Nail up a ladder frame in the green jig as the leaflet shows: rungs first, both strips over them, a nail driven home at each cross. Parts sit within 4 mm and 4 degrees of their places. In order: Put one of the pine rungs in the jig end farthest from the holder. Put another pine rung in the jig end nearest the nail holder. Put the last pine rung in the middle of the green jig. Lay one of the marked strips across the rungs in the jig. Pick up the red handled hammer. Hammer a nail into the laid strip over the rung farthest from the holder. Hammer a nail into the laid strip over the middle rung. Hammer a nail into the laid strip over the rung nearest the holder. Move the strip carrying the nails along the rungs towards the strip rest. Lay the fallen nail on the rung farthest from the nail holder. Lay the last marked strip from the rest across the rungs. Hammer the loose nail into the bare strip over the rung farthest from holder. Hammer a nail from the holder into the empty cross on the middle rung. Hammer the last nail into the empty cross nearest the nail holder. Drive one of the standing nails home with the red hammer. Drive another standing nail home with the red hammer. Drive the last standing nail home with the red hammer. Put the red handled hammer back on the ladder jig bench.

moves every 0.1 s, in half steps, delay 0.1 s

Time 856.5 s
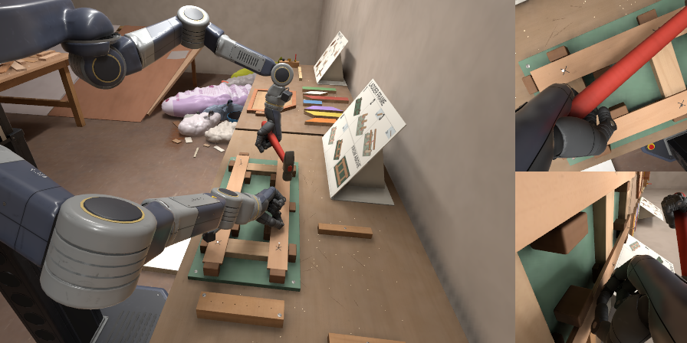C533 R521635396577564506492500600000t517540606i520550607m507545562r490544555l478542551e462561304 L499618458425562478437423498000t535435602i521458563m505460564r490463560l478466557e452534493

Ri500499499m500499504r500498503l501498503 L510436487475506501500l500493490e489494509
Rt501503499r500499503 L524352487451510503500m500498499e474480519
Rt501505498i501497499 L493528502511498497500e510504493
Rt501507497i501495498m500500499r500501499l500501499 L469648515549490495500i499499497e533524477
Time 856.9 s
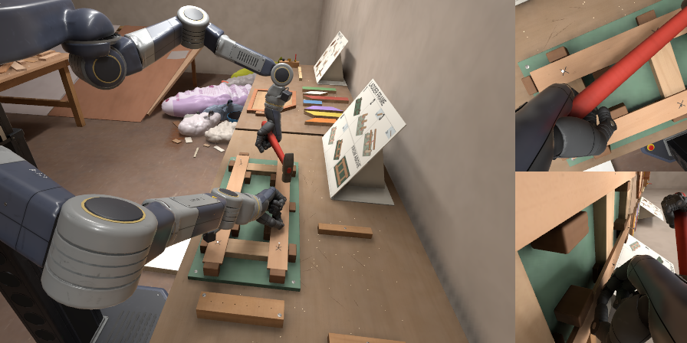C533 R521635396577564506492500600000t517539606i520551606m507544566r490542559l479540554e462561304 L499616458425562476436423501000t535435602i521458563m505460564r490463560l478466557e451534493

Rm500501498r500501498 L500486494493502502500m500499498e499502501
Rm500501497r500501497l500501498 L528340482446512504500e474482519
L503482497497502497500i500499497e500498500
L468654513551490493500e536524474
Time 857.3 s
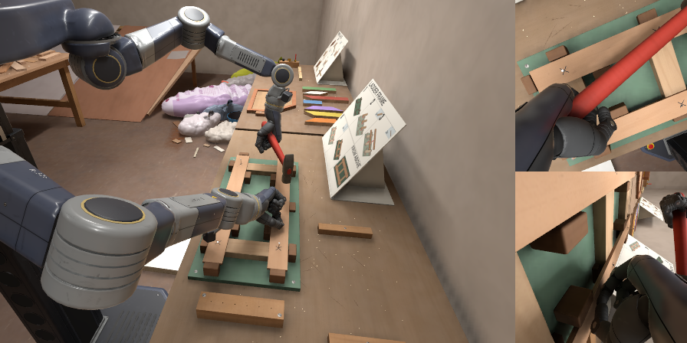C533 R521635396577564506492500600000t517540606i520550607m507545564r490543557l478541552e462561304 L500615458425561476436423502000t535435602i520458564m505459564r490463560l478466557e452535493

Rm500500499 L487534499507500501500e507508496
Rl500500499 L528338480444512504500i501498497r500493493e471482522
Rt501501499i500499500m500500499r499501499l500501499 L510440496483504498500e489492509
Rm500500501r499500501l500500501 L472646515549490492500e532522475
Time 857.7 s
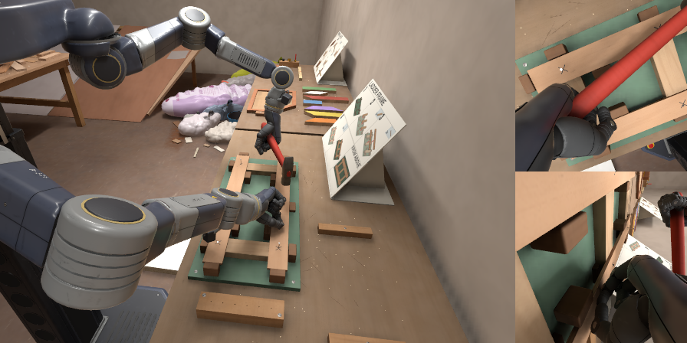C533 R521635396576564506492500600000t517540606i520550607m507545563r490543556l478542551e462561304 L500614457425561475437423503000t535435602i520458564m505460564r490463560l478466557e452535493

Ri500499500m500499503r500499502l501499502 L482574505523496499500e515514490
Rm500499504r500498503l501499503 L526350478448512503500r499493493e472482520
Rm500499503l501499502 L515400493469506501500i500499497e482484513
Rt500503499i500498500m500500502r500499502l500499502 L476618510541492492500e528520480
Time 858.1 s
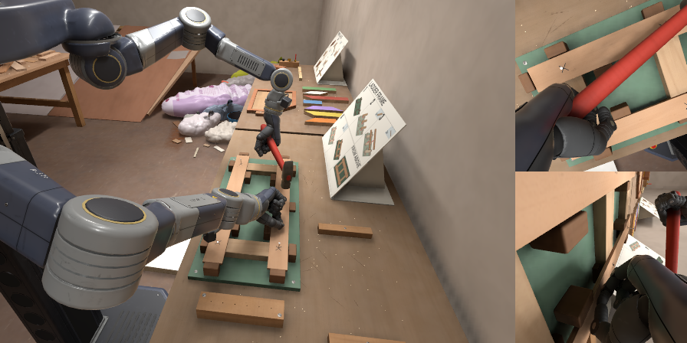C533 R521635396576564506492500600000t517539605i520550606m507544566r490542559l479541553e462561304 L500614457425561475437423503000t535435602i521458564m505460564r490463560l478466557e452535493

Rt501506498i501496498m499500500r500501500l501500500 L475608509535494498500m501499498e524520484
Rt501506497i501495497m500501498r500501498l500501498 L519386483459510502500i500499497e481486515
Rm500500497 L521372490l500493490
Rt501507497i500495498m500500497r500501497l500501498 L485574505525496494500e518512487
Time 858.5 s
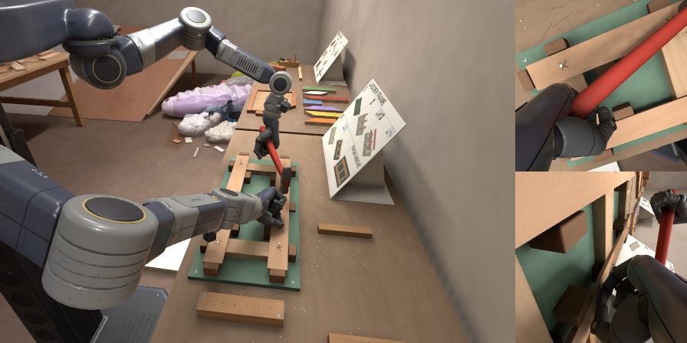C533 R521635396576564506492500600000t517540605i520550606m506544566r490542558l478541553e462561304 L500616458425561476437423502000t535435602i521458564m506460564r490463560l478466557e453535492

Rt501506498m500501498 L471632511544492495500e528520480
Rm500501499 L510434487476506502500m499499499e486492509
Rt501502500i500499500m500501499r500501499l500500499 L532304481434514506500m499499499e468478522
Rm500500501r500500501l500500501 L524354484449512501500
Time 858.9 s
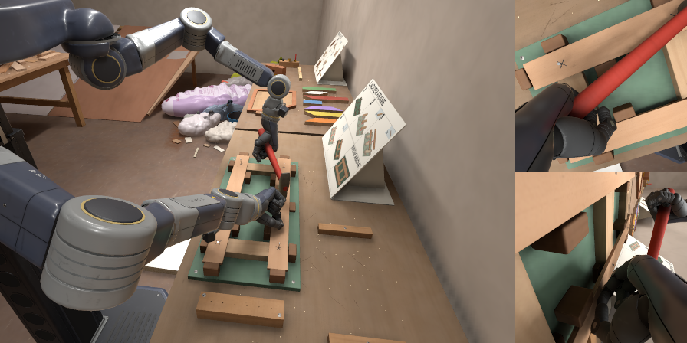C533 R521635396576564506492500600000t517540605i519550606m506545563r490543556l478542551e462561304 L499617457424560476437422501000t535435602i521458564m506460564r490463560l478466557e453536492

Rt501501499m500499503r500499502l501499502 L503450494r499493492
Ri500499500m500499504r500498503l501499503
Rt501504498i501498499
Rt501506497i501496498m500500501 L500494497
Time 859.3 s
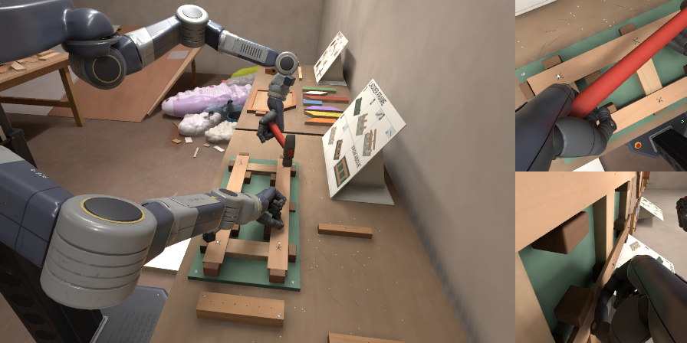C533 R521635396577564506492500600000t517539605i520550606m506544566r490542559l479541553e462561304 L500606456422556471439422514000t535435602i521458564m505460564r490463560l478466557e451534493

Rt501507497i501495498m500500498r500501498l500501499
Rl500501498 L490556504518494495500
Rm500500497r500501498 L469682518561484492500m500499498l499493491e524520484
Rm500501498r500501498l500500498 L466676518558488492500e529520478
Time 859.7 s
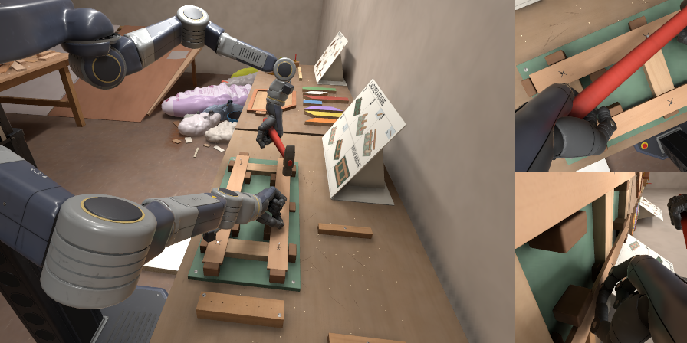C533 R521634396577564506492500600000t517540605i521550606m506544565r490542558l478542552e462561304 L499616458424561476437422501000t535435602i521458564m505460564r490463560l478466557e451534493

L503462494484504499500i500500496e489496509
L522346485446510501500r499493492e468480525
Rt501505498i500496498m500500499 L497506500503500494500e500500500
Rt500501500i499499500m500500499 L469654515552490495500m500498498l500493490e535528475
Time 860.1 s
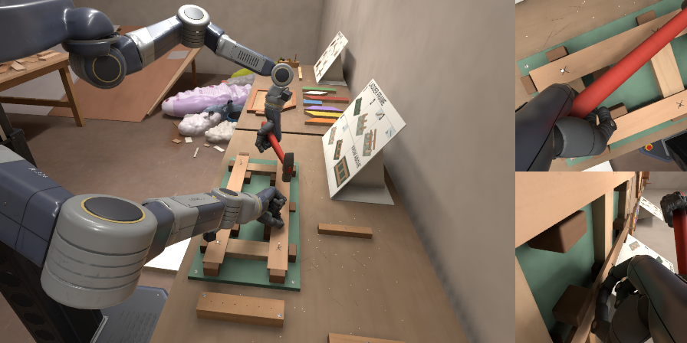C533 R521634396577564506492500600000t517540605i521550607m506545563r490543556l478541551e462561304 L499615458425561475436423502000t535435602i521459563m505460564r490463560l478466558e452534493

Ri499500500m500499502r500499502l501500502 L494512497501500501500i500498497e501504499
Rm500499504r500499503l501499503 L529338481445512503500e468478522
Rt501501499m500499504 L506460497489504497500e493492504
Rm500500503r500499502l500499502 L468652516551490493500i500499497e535526475
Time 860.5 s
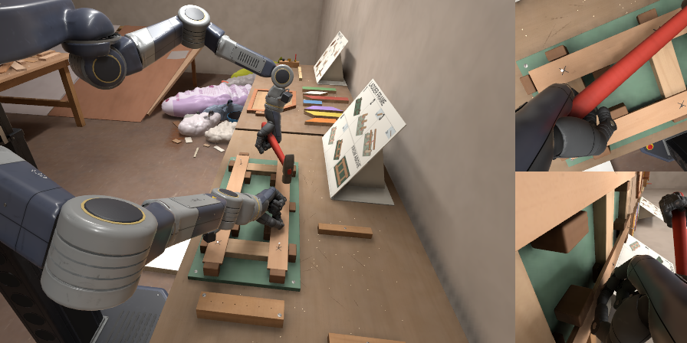C533 R521635396577564506492500600000t517539606i520551606m506544565r490542558l479541553e462561304 L500614457425561475436423503000t535435602i521459563m505459564r490463560l478466557e452534493

L485556505517496500500i500498498e511514494
L528344480445512503500e471484522
Rt500503500i500499501m500500501 L511420494476506499500m500500498e485486510
Rt501505498i501497499 L472636512546492492500e532518475
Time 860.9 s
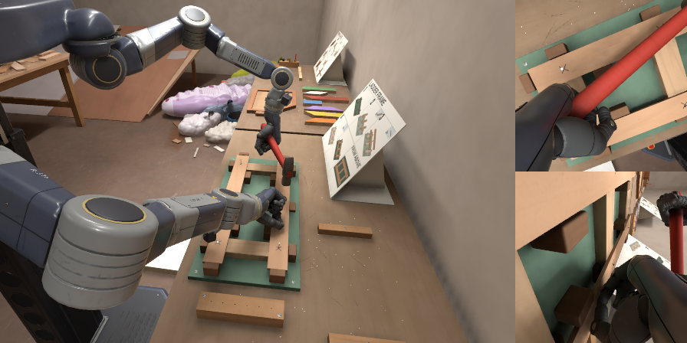C533 R521635396577564506492500600000t517539605i520550606m506544567r490541560l478540554e462561304 L500614457425561474437423504000t535435602i520458563m505459564r490463560l478466557e452534493

Rt501507497i501495498m500500498r499501498l500501499 L479592508530494498500e522516485
Rm500500497l500501498 L524366481452510504500e474486519
Rm500500497r500501498 L518386493463508501500e475484518
Ri500495498m500501497r500501498l500501498 L480600509535494492500e521514484
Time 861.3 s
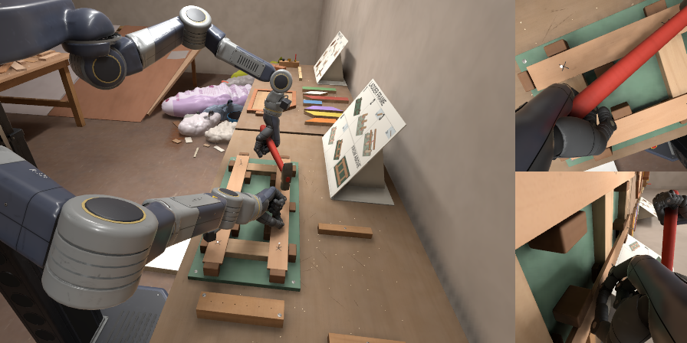C533 R521634396576564506492500600000t517540605i521550606m506544565r490542558l478541553e462561304 L500615457425561475437423503000t535435602i520458564m505460564r490463560l478466557e452534492

Rr500501498 L473624511540492496500e524520484
L514410486468508502500e481492515
Rt500501500i499500500m500500499l500500499 L522362488455510504500r499493493e474484519
Rm500499501r500499501l501499501 L490550504517496494500i501499496e512504490
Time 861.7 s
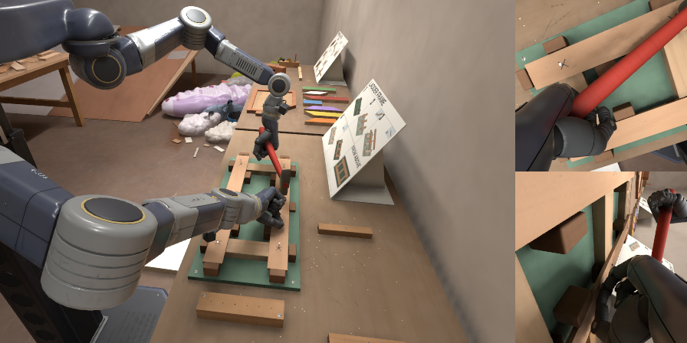C533 R521635396576564506492500600000t517540605i521550606m506545563r490543556l478542551e462561304 L499617458425561476437423501000t535435602i520458564m505460564r490463560l478466557e453535492

Rm500499503r500499502l501499502 L471642513547490495500e532524478
Rt501501499m500499504r500499503l501499503 L504462490484504502500e494500506
Rm500500503 L527346484448512503500e472480520
Rm500500502r500500502 L497504500504500496500m499499498e503498497
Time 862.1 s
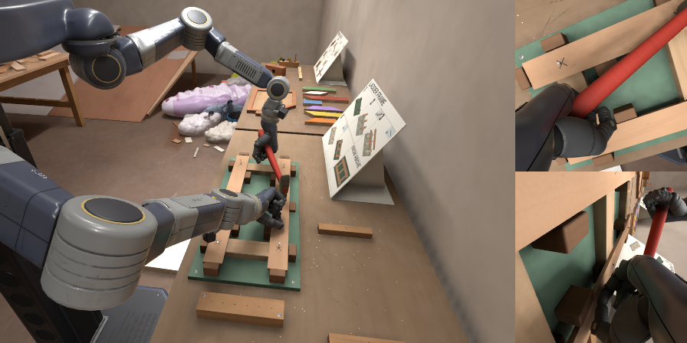C533 R521635396576564506492500600000t517539605i520551606m507544566r490542559l479541554e462561304 L499619458425562476437423499000t535435602i521457564m505460564r490463560l478466557e453535492

L469652515552490495500i499499497r500493492e538526472
Rm500500501 L494510497501500501500e506506497
L529336481444512504500e471482522
Rt501503499i501499500r500499501l500500501 L504460498489502497500e492492506
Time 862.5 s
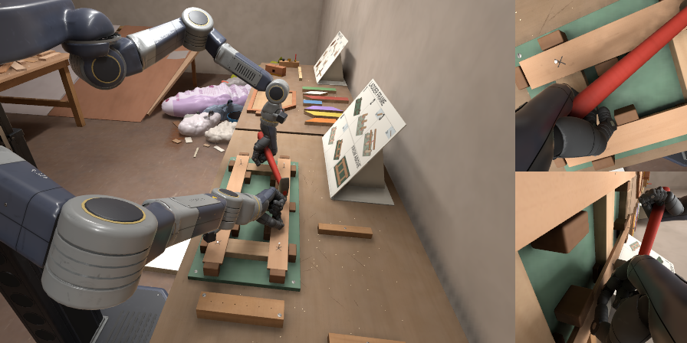C533 R521635396576564506492500600000t517539605i520550606m507544568r490542560l479540554e462561304 L498622459425562478437422496000t535435602i521457564m505460564r491463560l478466557e454536491

Rt501506498i501496499m500500499r500500499l501500500 L466658515555490492500i500500496m501499498e538526472
Ri501495498m500501498r500501498l500501498 L476600508532494498500e525518482
Rt501506498m500500497r500501497 L515420487472506501500r499493493e481486515
Rm500500497r500501497l500501498 L527332484445512506500m500499499l500493490e468478522
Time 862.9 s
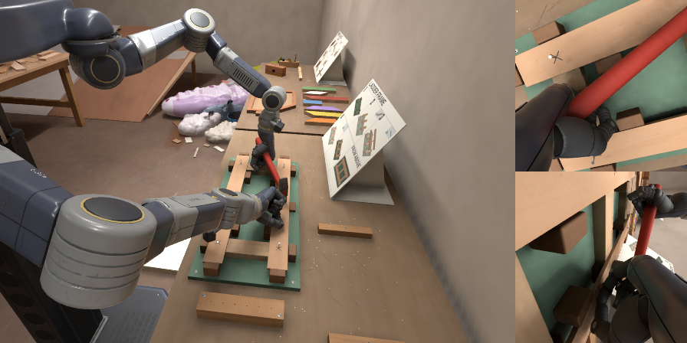C533 R521635396577564506492500600000t517540605i521550606m507544566r490542559l478541553e462561304 L496630459426565482436424488000t535435602i520458563m505460564r491463560l478466558e455536490

Ri500495498m500501497l500500498 L517386485460510501500e479506519
L490542504513498495500
Rt501504498i500496498m500501498r499501498l500501498 L471666516555488494500e531538482
Rt500501499i499499500m500500501r499500500l501500500 L478622509541492495500e528520480
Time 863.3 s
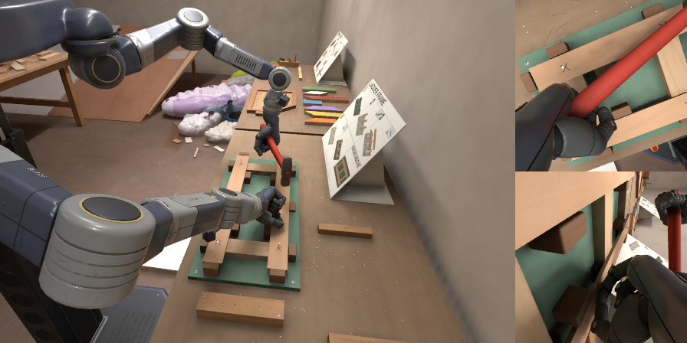C533 R521634396577564506492500600000t517541606i521550607m507545563r490543556l478541551e462561304 L497624459425563480436423495000t535435602i520458563m505459564r490463560l478466557e451536494

Rt500500499m500499503r500499502l501499502 L512422487472504501500e483488512
Ri499500500m500499504r500499503l501499503 L524336484445510506500i500498498r499493493e471482522
Rm500499503r500499503 L499504499503500497500i500499497l499493490e503500497
Rl500499502 L471654513552490495500e535526475
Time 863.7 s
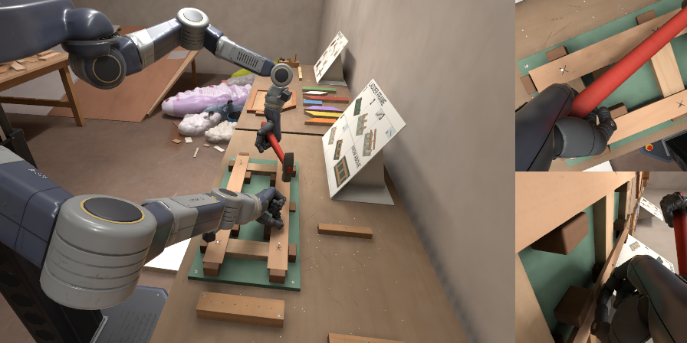C533 R521635396577564506492500600000t517539606i520550606m507544566r490542558l479541553e462561304 L499615458425561475436423502000t535435602i520458563m505460564r490463560l478466557e451536494

Rm500500501 L494512497501500501500e506504497
Rm500500501 L528338482445512503500e474478519
L504462498489502497500m501499498r499493492e493492504
L469652515552490492500e535526475
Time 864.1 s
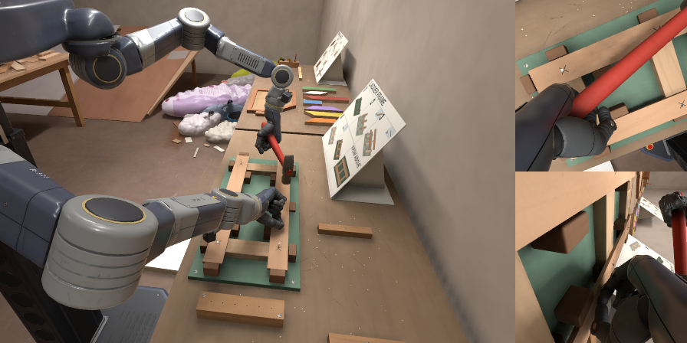C533 R521635396577564506492500600000t517539605i520551606m507544567r490542560l478540554e462561304 L500614458425561475436423504000t535435602i520458564m505460564r490463560l478466557e451536493

L486556503517498500500m500499498l500493490e513514493
Rr500500501 L529336478442512503500e472482520
L529314484438512501500i501499497e475480518
L508410488467508499500
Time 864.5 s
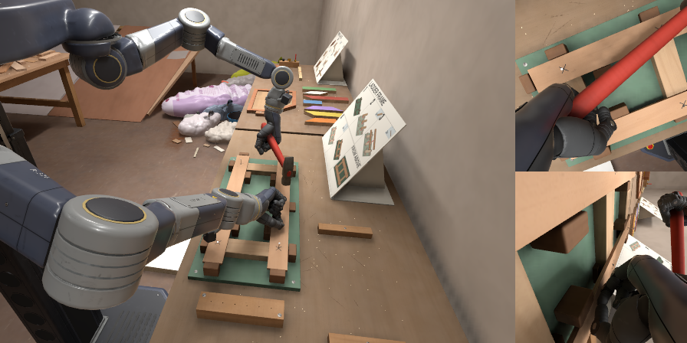C533 R521635396576564506492500600000t517539605i520551606m507544568r490541560l478540555e462561304 L500610457424559472437423508000t535435602i521458564m506459564r490463560l478466557e451536493

L498482496
Li500499496
Lm500500497
Ll500493491
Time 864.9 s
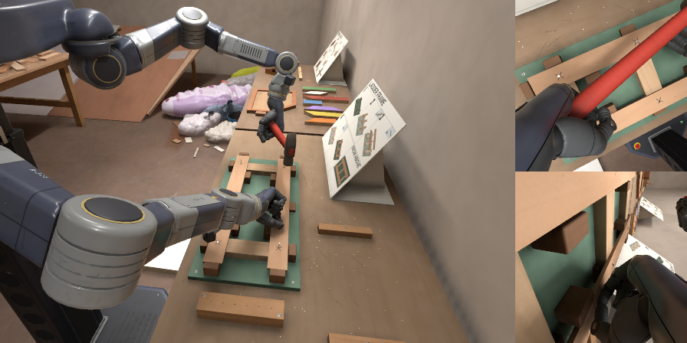C533 R521635396577564506492500600000t517539605i520551606m507544568r490542561l478540555e462561304 L500606456422556470439422514000t535435602i521458564m506459564r490463560l478466557e451535494

L496504499500500497500
L480604509534492494500e506508497
L462724522575484488500e533528477
L478608509534494494500m499499498e514516491
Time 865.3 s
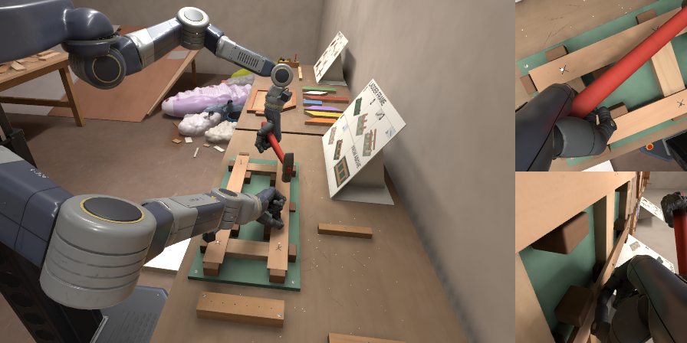C533 R521635396577564506492500600000t517539605i520551606m507544568r490542561l478540555e462561304 L498622459425562479437422496000t535435602i521458564m506460564r490463560l478466557e451535493

L519368483452510501500i500499497e472484520
L517386491465508499500
L480602509535494492500m500499499e519516485
L473624511540492496500i499499497e525520482
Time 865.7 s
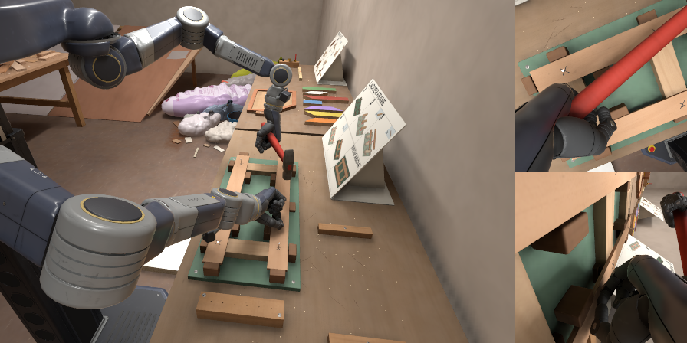C533 R521635396577564506492500600000t517539605i520551606m507544568r490542561l478540555e462561304 L498620458426563478436423498000t535435602i521458563m505460563r490463560l478466558e451535494

L515410487468506502500m500498499l499493490e483490512
L522362488456508502500i500498497e474482519
L490552504520496494500e511506491
L471642513547492495500m501499498e532524478
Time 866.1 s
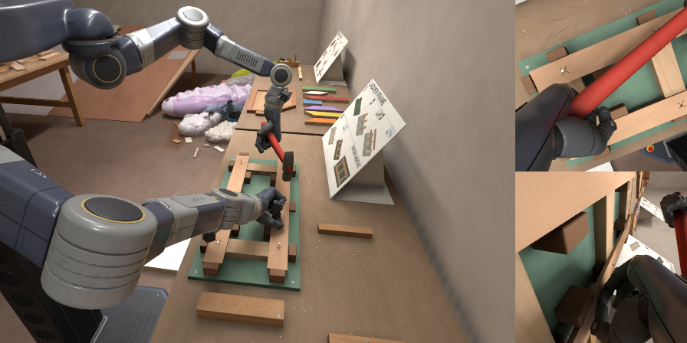C533 R521635396577564506492500600000t517539605i520551606m507544568r490542561l478540555e462561304 L499618458426562476436423500000t535435602i520459563m505460564r490463560l478466557e451535494

L504462493484504502500e492498506
L525346485449510504500i500498498l500493490e474480519
L499504499503500497500e503500497
L471654513551490493500e535526475
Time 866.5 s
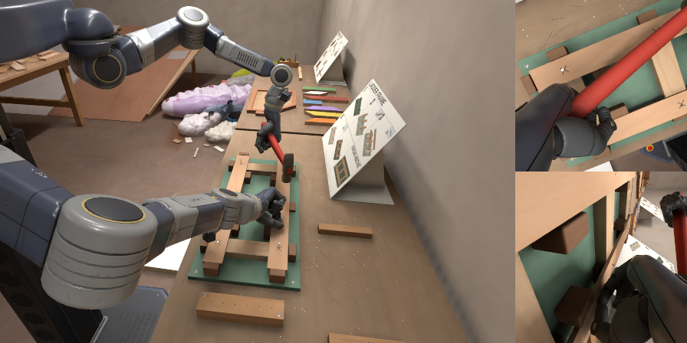C533 R521635396577564506492500600000t517539605i520551606m507544568r490542561l478540555e462561304 L499616458425562475436423502000t535435602i520458564m506460564r490463560l478466557e451535494

L494512497501502501500e503504497
Rt501502500 L528336482445512503500e471480522
L506460497489502497500e492492506
L469652515551490493500i500499496m499499498e535526475
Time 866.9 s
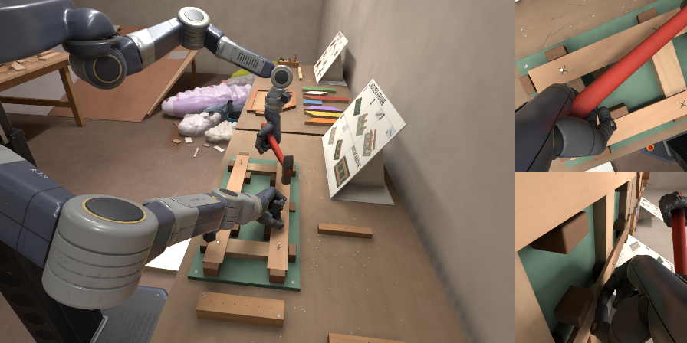C533 R521635396576564506492500600000t517539606i520551606m507544568r490542561l478540555e462561304 L500614458425561474436423504000t535435602i520458564m506460564r490463560l478466557e451535493

L484554502517498500500m499498499e514512491
Rt500503499i500498500m500500501 L528342480446512504500e474482519
Rt501505498i501496499m499500500r500500499 L513420495476504499500e483488512
Rt501506497i501495498m500500498r500501498l501501498 L473638513546490492500e531520477
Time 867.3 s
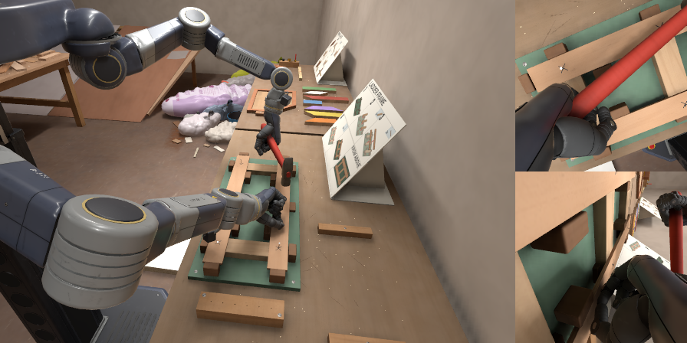C533 R521635396576564506492500600000t517539606i520551606m507544568r490542561l478540555e462561304 L500614457425561474436423504000t535435602i520458563m505459564r490463560l478466557e452535493

Rt501507497i500494497m500500497r500501497 L478594506528494499500i501499497m500499498e517516488
Rt501506497m500500497l500501498 L522364480452512504500e475484518
Rm500501498r500501497l500501498 L532304484436514503500i501499497e474478519
Rm500501498 L514390488460510498500i500499497m501500498e486492509
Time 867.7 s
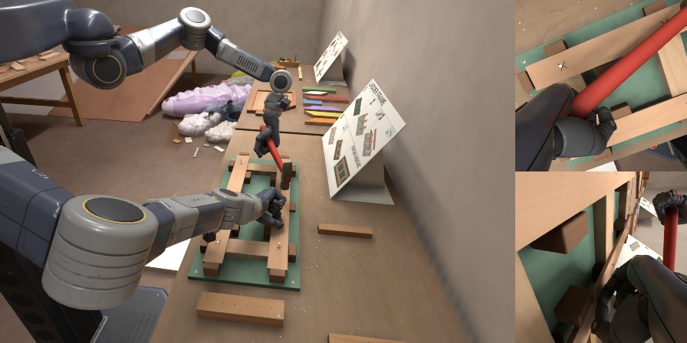C533 R521635396576564506492500600000t517540605i519550606m506544565r490542558l478541552e462561304 L500613457424559474437422506000t535435602i521458563m505459564r490463560l478466557e452535493

L498472496
hold
Rt501502500i500498500m500500499
Rt501501500i500499500m500500501r500499501l500500501
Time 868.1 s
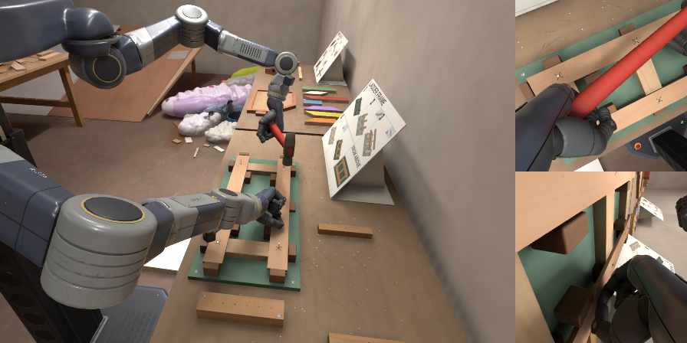C533 R521635396577564506492500600000t517540606i519550607m506545563r490543556l478542551e462561304 L500606456423556471438423515000t535435602i521458564m506459564r490463560l478466557e451534494

Rm500499503r500499503l501499502 Lm500500497
Rm500499504r500499503l501499503 L498494517496498496500l500493491
Rt501503498i501498499r500499503 L500492541496494496500r500493493
Rt501506497i501495498m500500501r499500500 L500490566494492494500
Rm500501498r500501498l500501499 L498488584494492494500e478508517
